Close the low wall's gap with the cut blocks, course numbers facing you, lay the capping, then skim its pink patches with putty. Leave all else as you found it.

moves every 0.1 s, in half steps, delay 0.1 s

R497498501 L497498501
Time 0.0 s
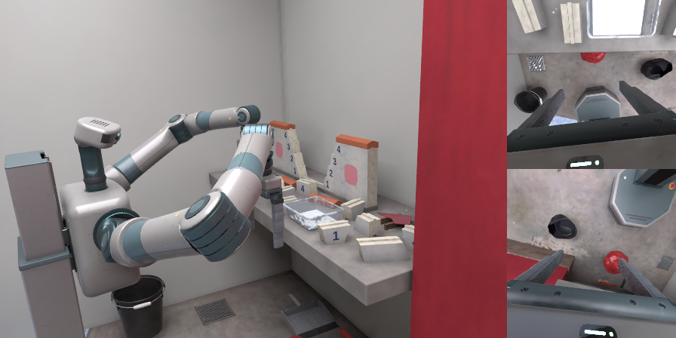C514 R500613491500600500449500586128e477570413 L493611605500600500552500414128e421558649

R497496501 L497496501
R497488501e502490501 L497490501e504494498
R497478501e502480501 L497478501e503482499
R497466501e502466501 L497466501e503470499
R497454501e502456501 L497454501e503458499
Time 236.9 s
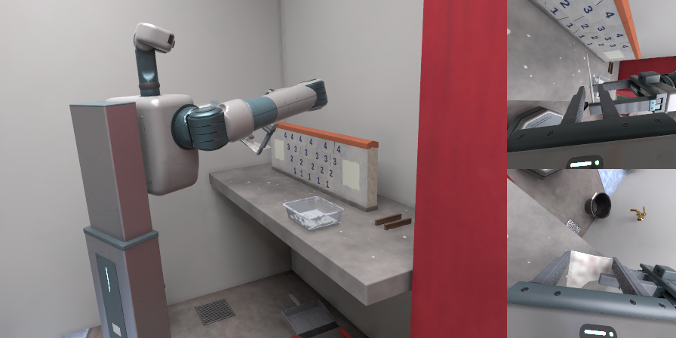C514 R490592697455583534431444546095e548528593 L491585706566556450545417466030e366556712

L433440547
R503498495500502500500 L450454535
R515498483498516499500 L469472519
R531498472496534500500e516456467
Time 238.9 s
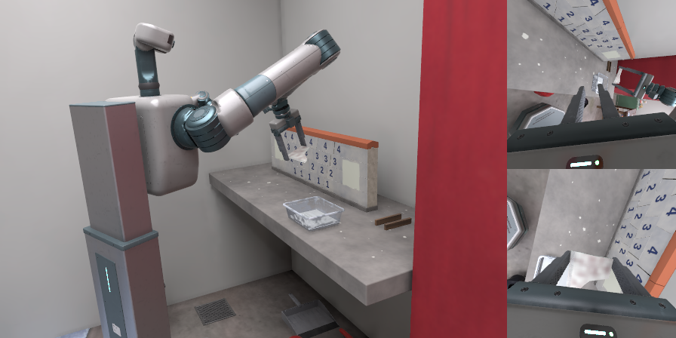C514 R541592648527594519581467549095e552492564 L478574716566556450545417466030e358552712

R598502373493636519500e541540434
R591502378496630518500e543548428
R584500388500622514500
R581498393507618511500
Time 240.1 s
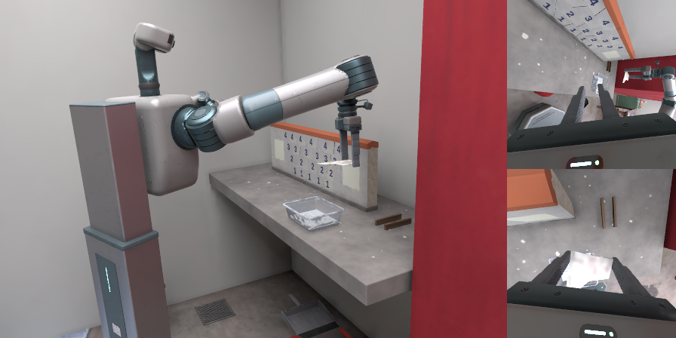C514 R586595597503600495506495400095e568514518 L478574715566556450545417466030e358551712

R630598440506556501500
R627612455503536499500
R624622464502520497500
R620624471502512497500
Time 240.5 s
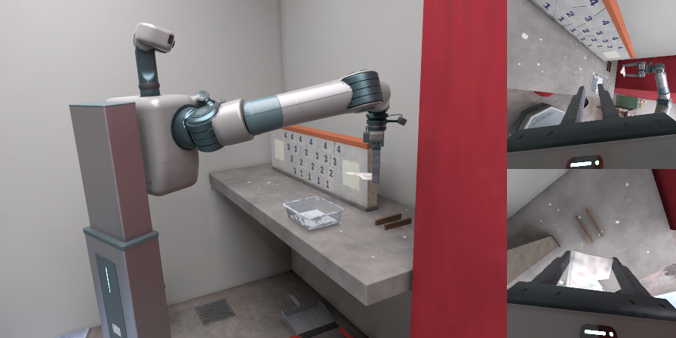C514 R606608587498600499469498405095e569523513 L478574715566556450545417466030e358551712

R617624474502508497500
R605612479502506497500
R583590484
R556566490500502496500
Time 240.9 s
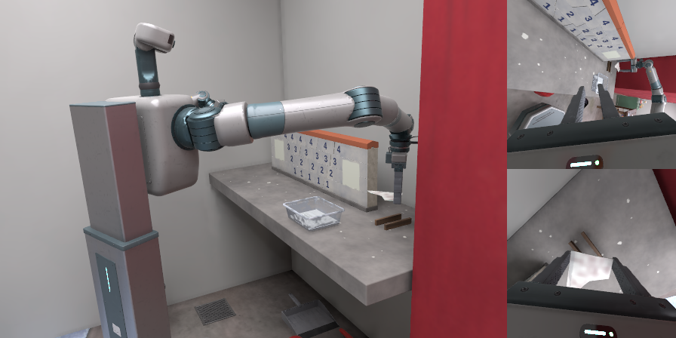C514 R624627583498600500463499407095e572534521 L478574715566556450545417466030e358551712

R531550496
R512548500
R502556501
R500558500
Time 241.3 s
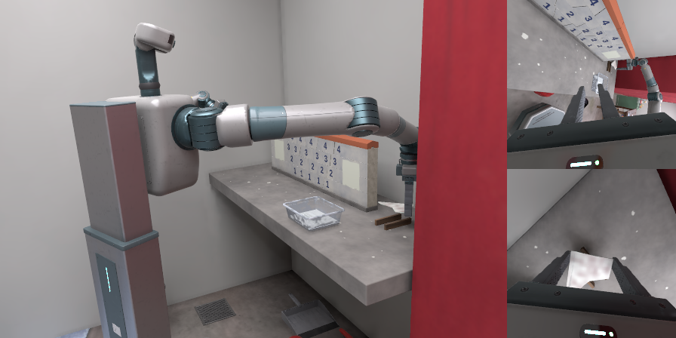C514 R631637581500600500462500408095e572541526 L478574715566556450545417466030e358551712

R497552501
R497538501e500522523
R497526501
R497516498
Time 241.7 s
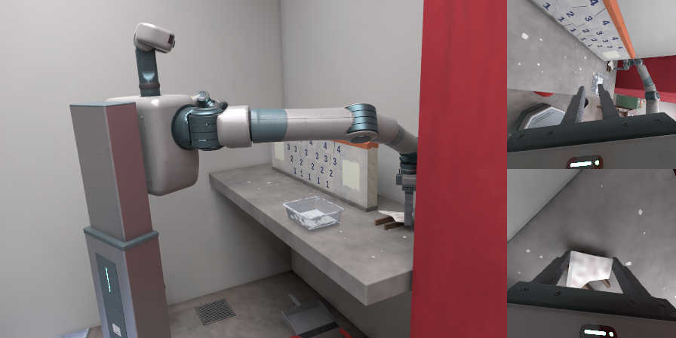C514 R632646582500600500462500408095e572546529 L478574715566556450545417466030e358551712

hold
R498504499500500500511
hold
R498502499501500498500
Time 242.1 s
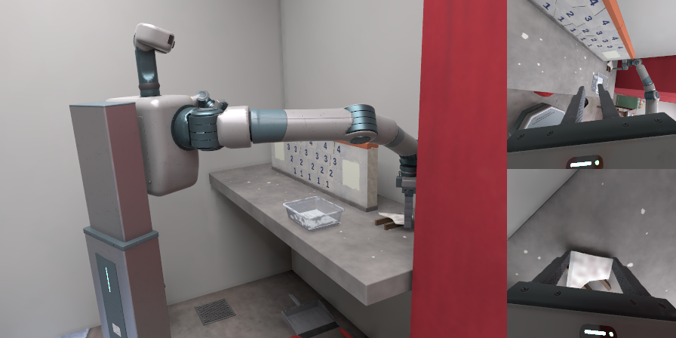C514 R631647582500600500462500408103e572546530 L478574715566556450545417466030e358551712

hold
hold
hold
R497490498
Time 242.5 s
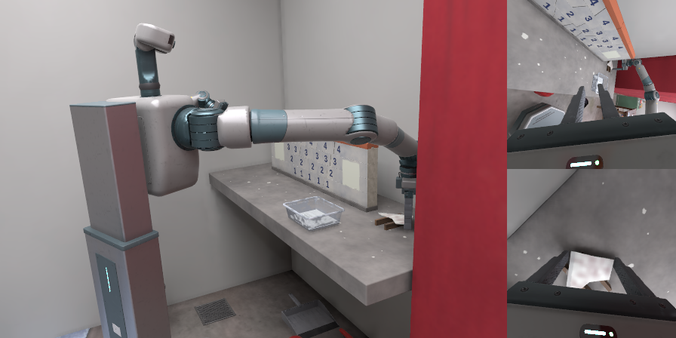C514 R632648582500600500462500408106e572546530 L478574715566556450545417466030e358551712

R498478499
R498454499
R498420499
R497390498
